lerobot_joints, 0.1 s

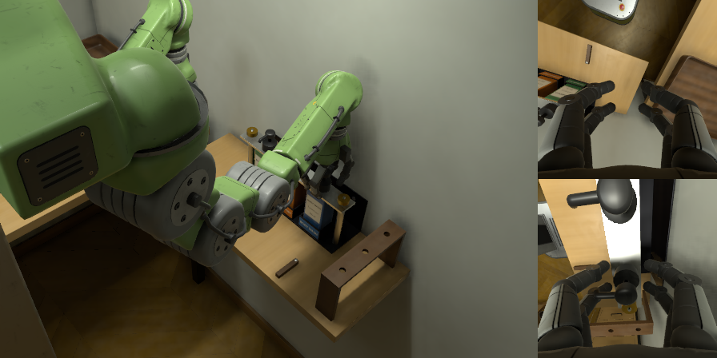R joints -15 28 21 53 134 128 152, 599 -59 158, 0 0 -100, 100 -6 0, 47, tips 18 -32 147, 18 31 146, -18 32 147, -18 -32 146. L joints 13 -19 66 71 105 165 20, 454 281 228, 0 0 -100, -31 95 0, 36, tips 19 26 146, 18 -25 147, -18 -25 147, -18 25 146. Torso joints 848. Base. Camera -161 -617 1089, 51 49 -71, 73 -69 5
{"right_j1.pos": -15.0, "right_j2.pos": 27.8, "right_j3.pos": 21.3, "right_j4.pos": 53.1, "right_j5.pos": 134.3, "right_j6.pos": 127.9, "right_j7.pos": 152.5, "right_grip.pos": 38, "right_thumb_x.pos": 18.4, "right_thumb_y.pos": -31.9, "right_thumb_z.pos": 146.7, "right_index_x.pos": 18.4, "right_index_y.pos": 31.5, "right_index_z.pos": 146.3, "right_middle_x.pos": -18.4, "right_middle_y.pos": 31.7, "right_middle_z.pos": 146.6, "right_ring_x.pos": -18.4, "right_ring_y.pos": -32.0, "right_ring_z.pos": 146.5, "left_j1.pos": 12.6, "left_j2.pos": -18.8, "left_j3.pos": 65.9, "left_j4.pos": 71.5, "left_j5.pos": 105.3, "left_j6.pos": 164.5, "left_j7.pos": 20.5, "left_grip.pos": 28, "left_thumb_x.pos": 18.7, "left_thumb_y.pos": 26.1, "left_thumb_z.pos": 146.2, "left_index_x.pos": 18.4, "left_index_y.pos": -25.5, "left_index_z.pos": 146.5, "left_middle_x.pos": -18.4, "left_middle_y.pos": -25.4, "left_middle_z.pos": 146.6, "left_ring_x.pos": -18.4, "left_ring_y.pos": 25.4, "left_ring_z.pos": 146.3, "t1.pos": 847.5, "forward.pos": 0.0, "left.pos": 0.0, "turn_left.pos": 0.0}

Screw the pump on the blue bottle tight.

{"right_j1.pos": -15.3, "right_j2.pos": 26.6, "right_j3.pos": 23.2, "right_j4.pos": 53.3, "right_j5.pos": 133.2, "right_j6.pos": 129.5, "right_j7.pos": 146.3, "right_grip.pos": 37, "right_thumb_x.pos": 18.3, "right_thumb_y.pos": -31.1, "right_thumb_z.pos": 146.8, "right_index_x.pos": 18.4, "right_index_y.pos": 30.9, "right_index_z.pos": 146.5, "right_middle_x.pos": -18.4, "right_middle_y.pos": 31.0, "right_middle_z.pos": 146.8, "right_ring_x.pos": -18.4, "right_ring_y.pos": -31.2, "right_ring_z.pos": 146.7, "left_j1.pos": 12.6, "left_j2.pos": -18.9, "left_j3.pos": 66.0, "left_j4.pos": 71.5, "left_j5.pos": 105.2, "left_j6.pos": 164.5, "left_j7.pos": 20.4, "left_grip.pos": 28, "left_thumb_x.pos": 18.8, "left_thumb_y.pos": 26.6, "left_thumb_z.pos": 146.2, "left_index_x.pos": 18.4, "left_index_y.pos": -26.2, "left_index_z.pos": 147.2, "left_middle_x.pos": -18.4, "left_middle_y.pos": -25.6, "left_middle_z.pos": 146.5, "left_ring_x.pos": -18.4, "left_ring_y.pos": 24.9, "left_ring_z.pos": 146.9, "t1.pos": 847.5, "forward.pos": 0.0, "left.pos": 0.0, "turn_left.pos": 0.0}
